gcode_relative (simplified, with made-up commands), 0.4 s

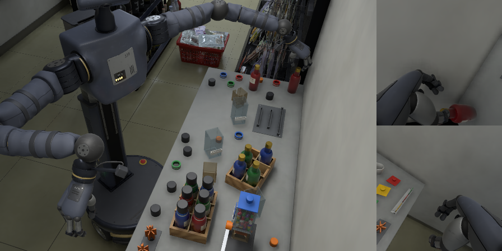R 510 -475 1091, 0 0 -100, 35 -94 0, 38, tips 15 20 125, 23 74 125, 6 74 125, -10 40 66, -22 39 60. L 515 757 994, -3 28 -96, -99 -14 -1, 40, tips 15 -20 124, 24 -74 126, 6 -75 125, -10 -40 66, -22 -39 60. Base. Camera 1015 -645 1927, -47 54 -70, 75 67 2

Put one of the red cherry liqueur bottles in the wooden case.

T1 G91 G1 X0.0 Y0.0 Z0.0 A0.0 B0.0 C0.0 S37.9
T2 G91 G1 X-12.7 Y42.2 Z-11.9 A0.9 B0.7 C-1.2 S40.1
